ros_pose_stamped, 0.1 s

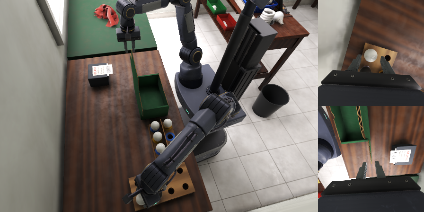R 434 -225 240, -1 0 -100, 99 -17 -1, 25. L 605 442 86, 21 2 -98, 10 -99 0, 58. Camera 636 579 944, -25 -50 -83, -92 38 5
right_pose: {position: {x: 0.4338, y: -0.2248, z: 0.2403}, orientation: {x: -0.766, y: -0.643, z: 0.002, w: 0.002}}
right_gripper: {position: 0.0250}
left_pose: {position: {x: 0.6052, y: 0.4420, z: 0.0858}, orientation: {x: -0.993, y: -0.052, z: -0.104, w: 0.006}}
left_gripper: {position: 0.0576}

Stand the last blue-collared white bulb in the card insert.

right_pose: {position: {x: 0.4340, y: -0.2245, z: 0.2403}, orientation: {x: -0.766, y: -0.643, z: 0.002, w: 0.002}}
left_pose: {position: {x: 0.6091, y: 0.4434, z: 0.0678}, orientation: {x: -0.993, y: -0.052, z: -0.104, w: 0.006}}
